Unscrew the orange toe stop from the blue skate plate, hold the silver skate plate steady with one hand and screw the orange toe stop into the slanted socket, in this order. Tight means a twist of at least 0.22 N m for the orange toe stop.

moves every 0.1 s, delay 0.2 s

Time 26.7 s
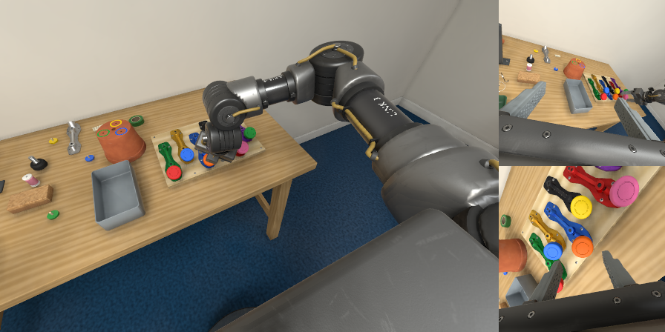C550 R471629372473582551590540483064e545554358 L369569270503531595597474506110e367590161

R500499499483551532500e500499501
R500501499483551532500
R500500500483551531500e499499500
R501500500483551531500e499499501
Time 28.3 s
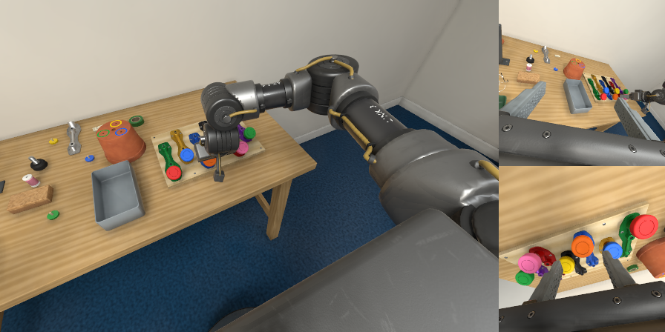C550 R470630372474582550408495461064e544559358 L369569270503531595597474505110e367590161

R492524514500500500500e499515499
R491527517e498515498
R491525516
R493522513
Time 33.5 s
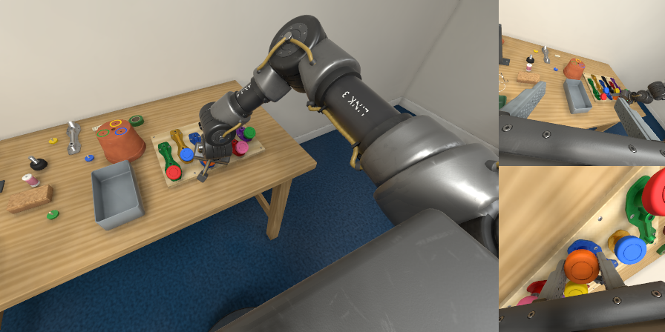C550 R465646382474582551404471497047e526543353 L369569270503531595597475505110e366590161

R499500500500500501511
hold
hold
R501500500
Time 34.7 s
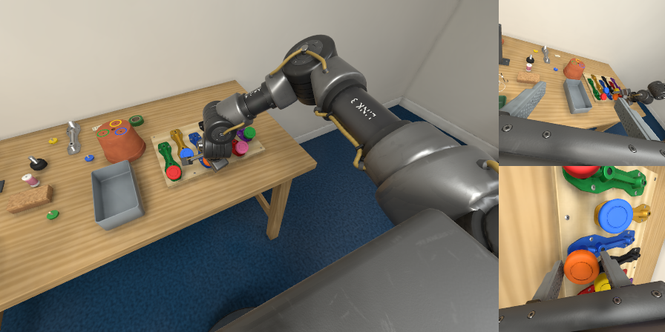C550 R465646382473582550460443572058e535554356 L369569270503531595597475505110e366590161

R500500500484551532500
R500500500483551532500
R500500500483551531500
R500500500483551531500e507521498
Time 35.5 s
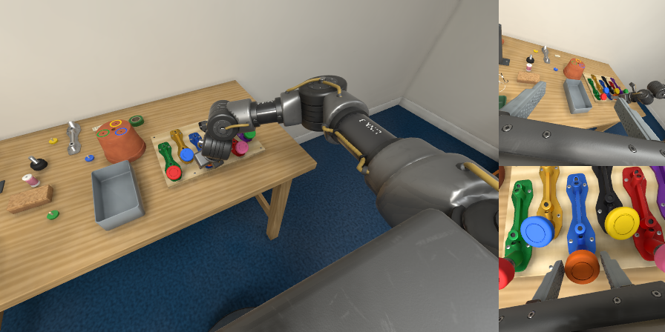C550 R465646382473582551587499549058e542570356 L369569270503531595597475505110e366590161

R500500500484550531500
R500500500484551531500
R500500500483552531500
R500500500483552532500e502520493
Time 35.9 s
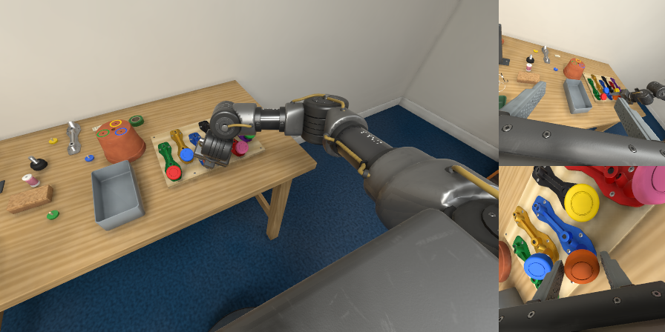C550 R465646382473582551585545473058e545582353 L369569270503531595597475505110e366590161

R500500500483551531500
R500500500484551531500
R500501499483551531500
R500500499484550531500
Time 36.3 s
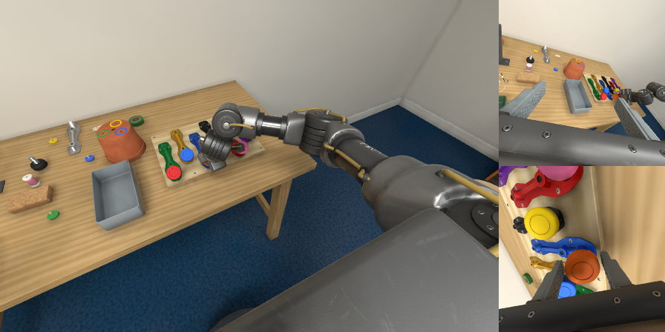C550 R465646382473582550522556420058e546590350 L369569270503531595597475505110e366590161

R500500500483551532500
R500500500483551532500
R500500500483551531500
R500500500483551531500
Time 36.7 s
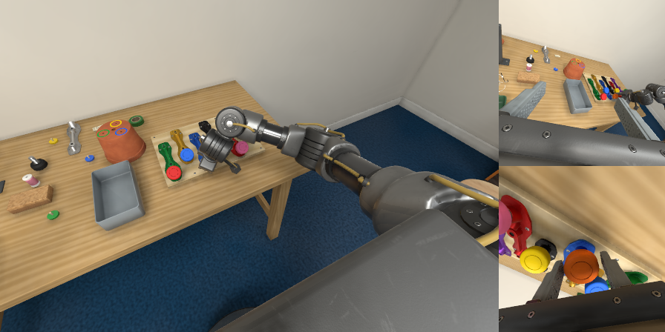C550 R465646382473582550446530421058e545600345 L369569270503531595597475505110e367590161

R500500500487541525500
R500501500493523514500
hold
R500500500
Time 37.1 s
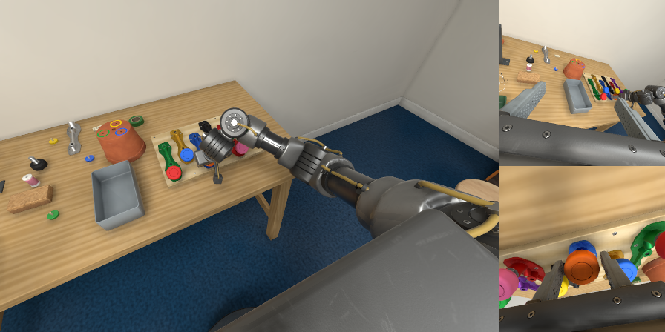C550 R465646382473582550409495459058e543607340 L369569270503531595597475505110e367590161

R500499500500500500478
hold
hold
hold
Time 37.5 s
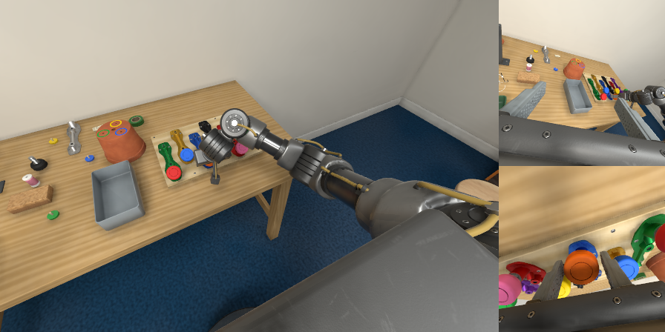C550 R465646382473582551408494461058e543607340 L369569270503531595597475505110e367590161

hold
R500500500500499500500
R500500500504489493500
R500500500510471482500
R500500500514456473500
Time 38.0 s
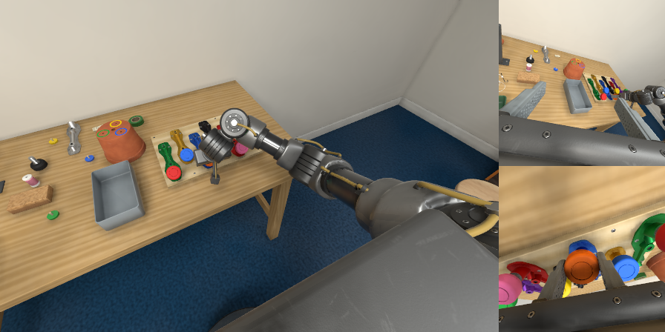C550 R465646382473582551408495460047e543607340 L369569270503531595597475505110e366590161

R500500500516450470500e506474517
R500500500517449469500
R499500500517449469500
R499500500517449469500
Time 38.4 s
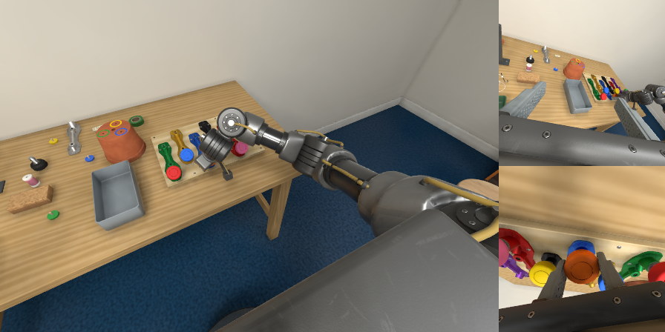C550 R465646382473582551449532421047e545598347 L369569270503531595597475505110e366590161

R499500500517449469500
R500500500517449469500
R500500500516449469500
R500500500517448469500
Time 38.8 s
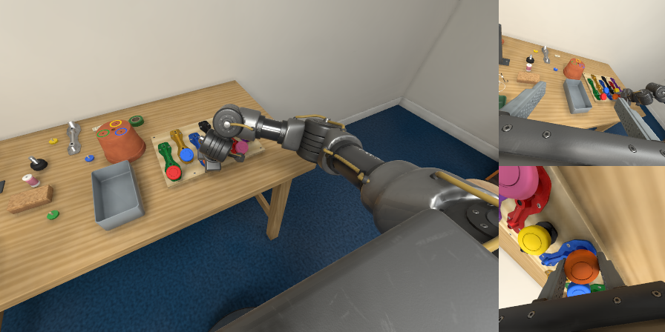C550 R464646382473582551517556419047e545591350 L369569270503531595597475505110e366590161

R499500500517449469500e498473509
R499500500516449469500
R499500500516449469500
R499500500517449469500
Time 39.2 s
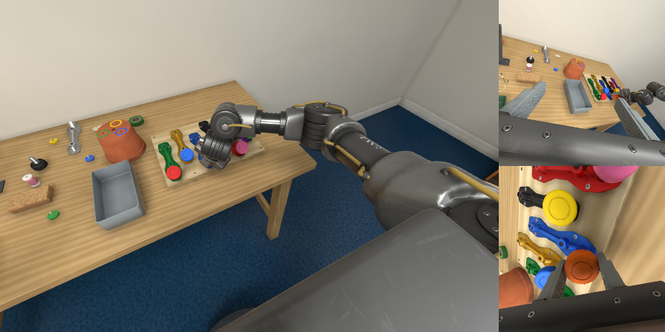C550 R465646382473582551581548466047e545582353 L369569270503531595597475505110e366590161

R499500500517448469500
R499500500517448468500
R499500500517448468500
R500500500517449469500
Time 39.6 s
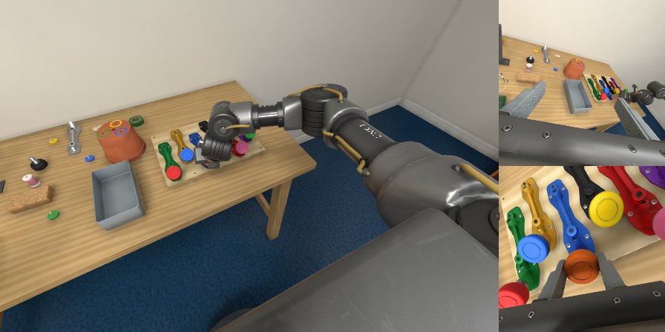C550 R465646382473582551593509536047e543573356 L369569270503531595597475505110e366590161

R500500500516450469500
R500500500516449469500
R499500500517448468500
R499500500517449468500e485474499
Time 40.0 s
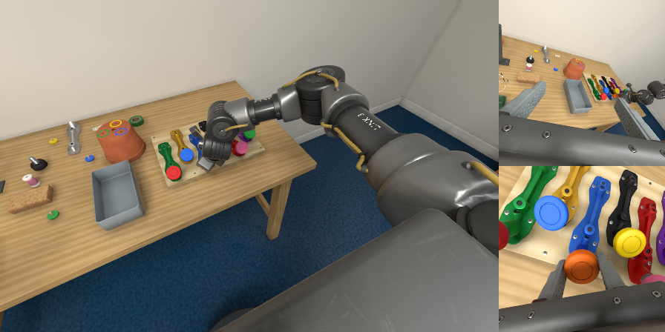C550 R465646382473582551535459584047e539562357 L369569270503531595597475505110e366590161

R499500500517449468500
R499500500517449469500
R500500500517449469500
R500500500517449468500
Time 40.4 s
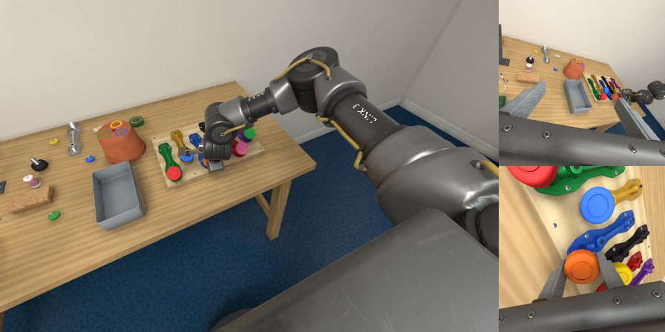C550 R464647382473582551457443570047e533554356 L369570270503531595597475505110e367591161

R499500500517449468500
R499500500514459475500
R499500500507477486500
hold
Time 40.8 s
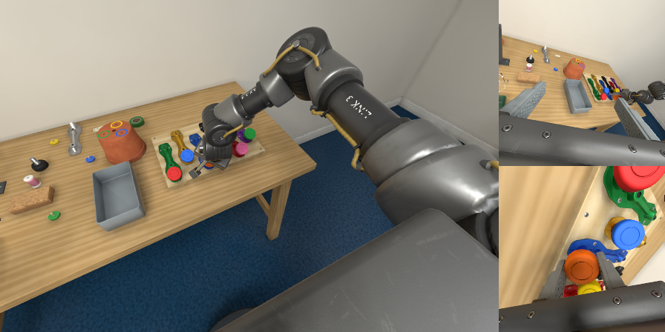C550 R465647382473582551410460518047e529547354 L369570270503531595597475505110e367591161

hold
hold
R499500500500501500511
hold
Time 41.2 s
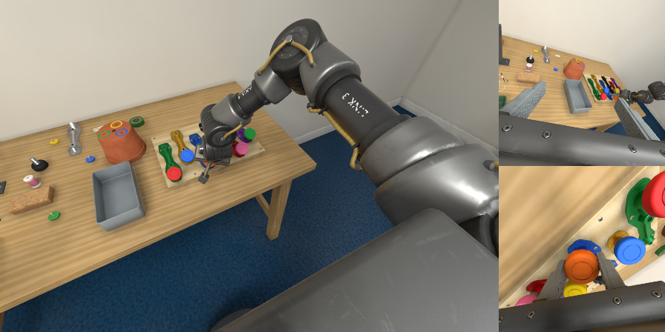C550 R465647382473582551404471496047e526545353 L369570270503531595597475505110e367591161

hold
R500500500
hold
hold
R501499500496510507500
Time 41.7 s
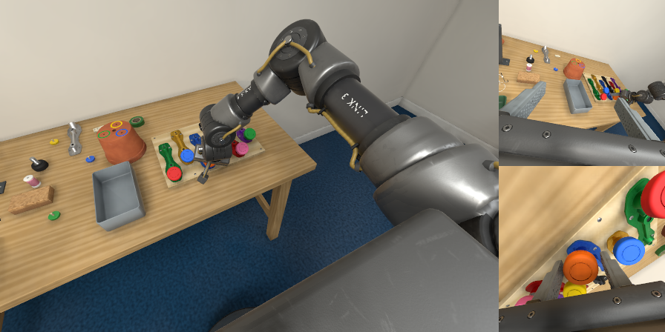C550 R465647382473582551404471497058e526545353 L369570270503531595597474505110e367591161

R500500500491528518500
R500500500486543527500
R500501500483551531500
R501500501483552532500
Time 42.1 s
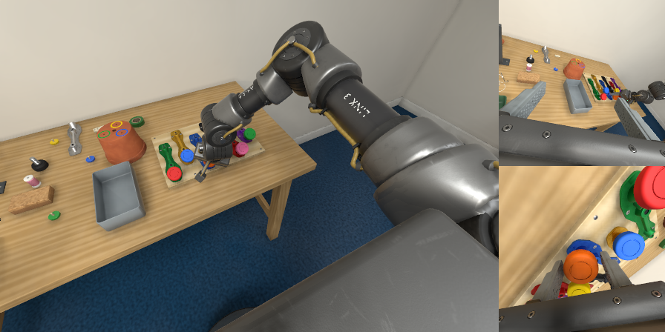C550 R465647382473582550408462512058e529546354 L369570270503531595597475505110e367591161

R501500501483551532500
R500500500483551532500
R500500500483551531500
R500500500483552531500
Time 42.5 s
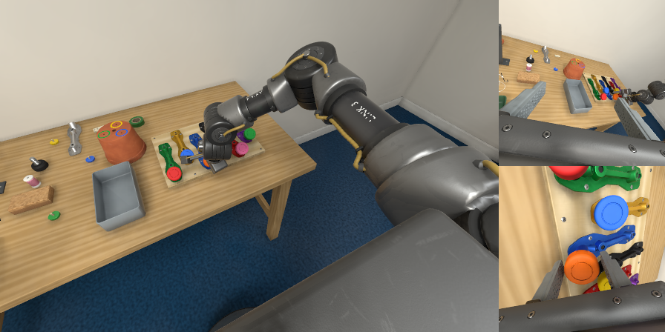C550 R465647382473582550460443571058e535556356 L369570270503531595597475505110e367591161

R500500500484551531500
R500500500484551531500
R500500500484550531500e508521498
R500500500484551531500
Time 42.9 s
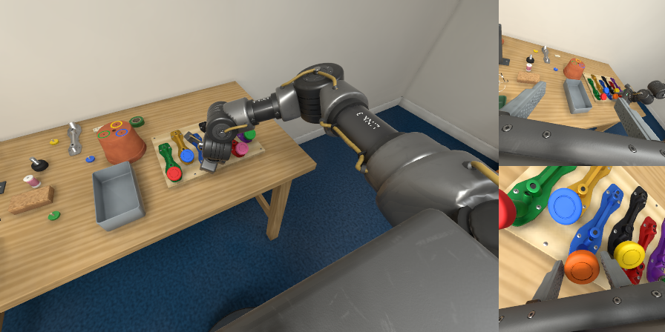C550 R465647382473582550547465581058e541568356 L369570270503531595597475505110e367591161

R500500500483551532500
R500501500483551532500
R500500500483551532500
R500500500483551531500
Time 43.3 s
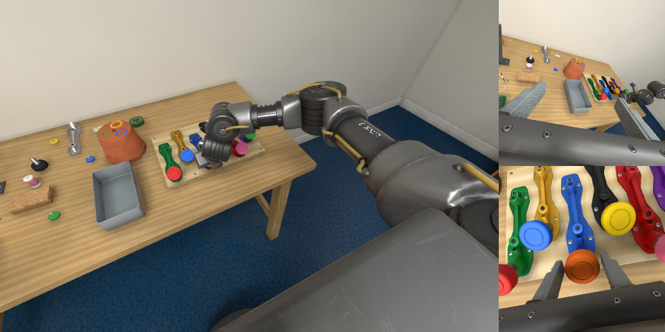C550 R465647382473582550591504542058e543574355 L369570270503531595597475505110e367591161

R500500500483551531500
R500500500484550531500
R500500499484551531500
R500500500483551531500e499521491
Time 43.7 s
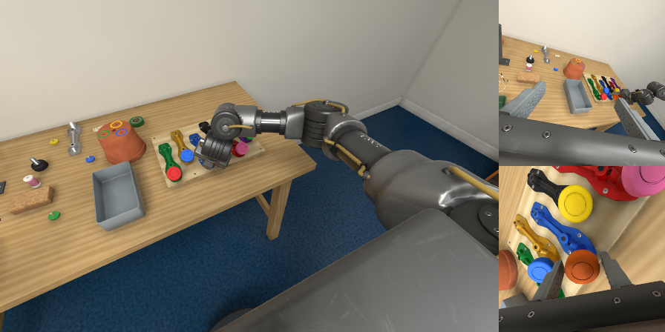C550 R465647382473582550579549463058e546586352 L369570270503531595597475505110e367591161

R500500500483551531500
R500500500483550531500
R500501499483551531500
R500500500483552531500
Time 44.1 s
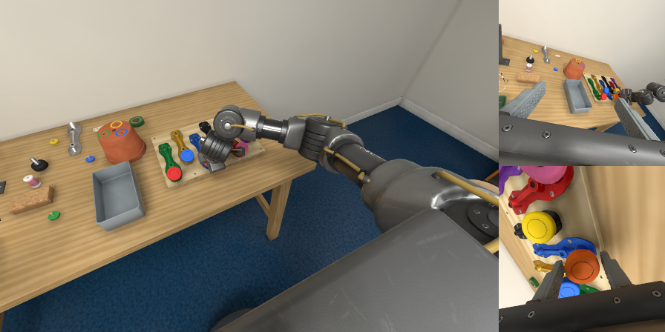C550 R465647382473582551523557421058e546592349 L369570270503531595597475505110e367591161

R500500500483552531500
R500500500484551531500
R500501500484551531500
R500500500487541525500
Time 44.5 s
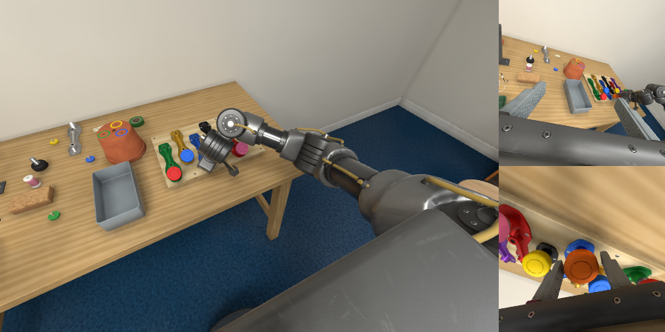C550 R465647382473582550438525426058e544604342 L369570270503531595597475505110e367591161

R500500500492523514500
R500500500498507505500
hold
R500500500501500500478
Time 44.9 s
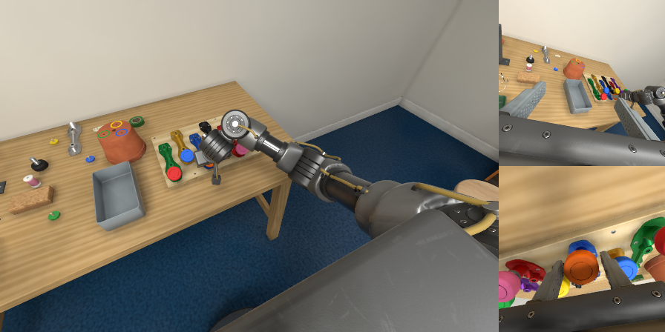C550 R465647382473582550409495460058e542609338 L369570270503531595597475505110e367591161

R500499500500500500500
hold
hold
hold
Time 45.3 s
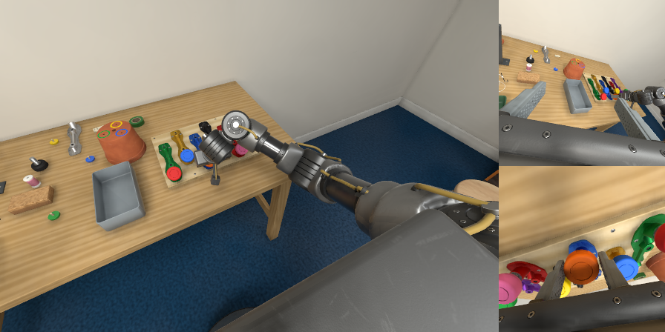C550 R465647382473582551408494461048e542610338 L369570270503531595597475505110e367591161

hold
R500500499503489494500e503492506
R500500499509471483500
R500500499514456473500
R500500499517449469500
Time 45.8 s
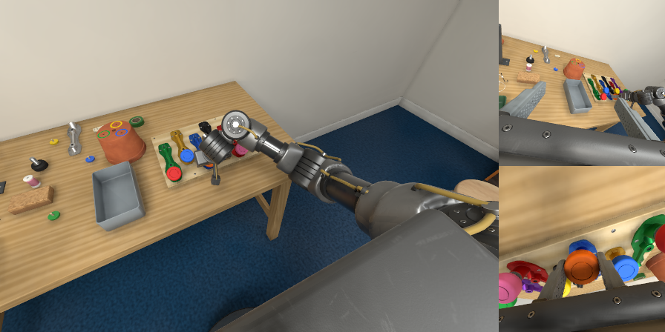C550 R465647382473582551410497457047e543609339 L369570270503531595597475505110e367591161

R500500499517449469500
R500499499517448468500
R500499499517448468500
R500499499517449469500
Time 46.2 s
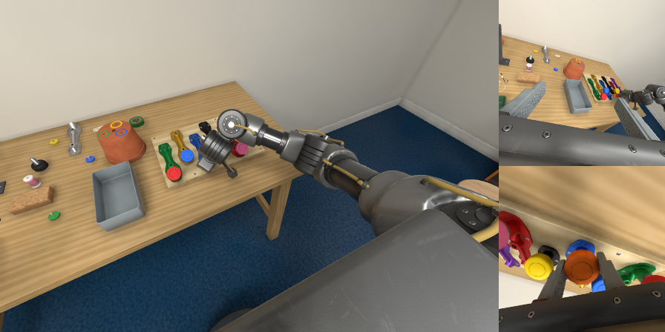C550 R465647382473582551466541416047e545598346 L369570270503531595597475505110e367591161

R500499499517449469500e501473512
R500499499517449469500
R500499499516449469500
R499499499516449469500
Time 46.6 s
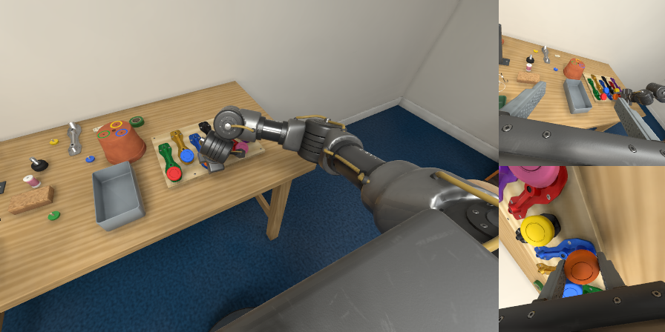C550 R465647382473582551545557432047e546588351 L369570270503531595597475505110e367591161

R499499499517448468500
R500499499517449469500
R500499499516449469500
R500499499516449469500
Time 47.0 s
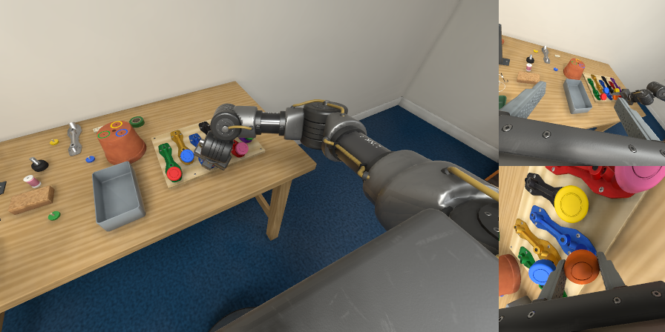C550 R465647382473582551593535493047e545579354 L369570270503531595597475505110e367591161

R500499499517449468500
R499499499517449469500e491473504
R499499499516449469500
R500499499517448468500
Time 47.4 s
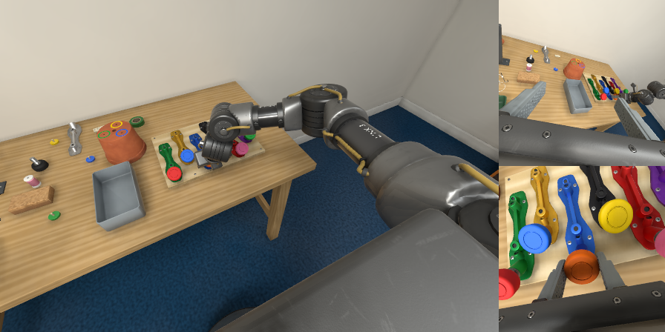C550 R465647382473582551581491558047e542570356 L369570270503531595597475505110e367591161

R500499499517449469500
R500499499517449469500
R500499499517449469500
R500499500517449469500
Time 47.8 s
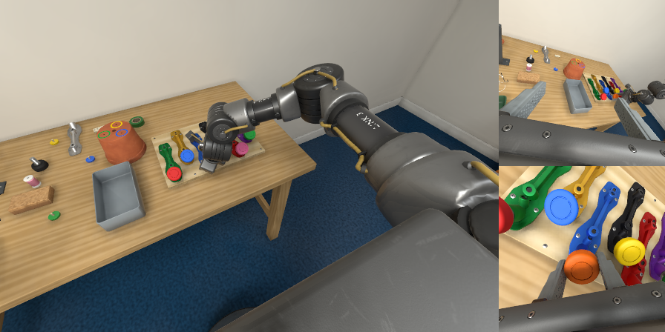C550 R465647382473582551515452586047e538561356 L369570270503531595597475505110e367591161

R499499500517449469500
R499499500517449468500
R499499500517449469500
R500499499517449469500e481474493
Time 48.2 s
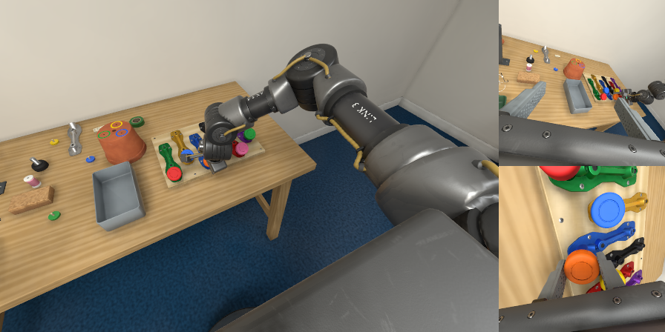C550 R465647382473582551440445557047e533552356 L369570270503531595597475505110e367591161

R500499500513459475500
R500499500507477486500
hold
hold
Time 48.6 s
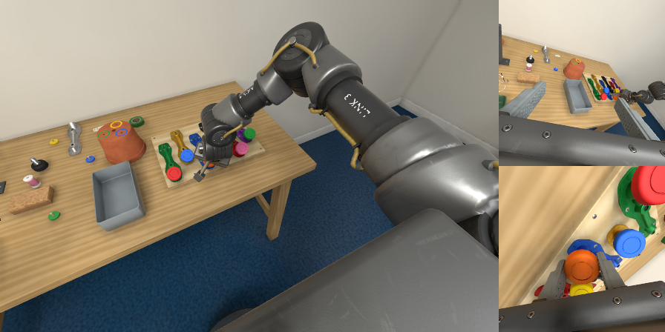C550 R465647382473582551406467504047e527545354 L369570270503531595597475505110e367591161

R500499500500500500500
hold
R500499500500500500511
hold
hold
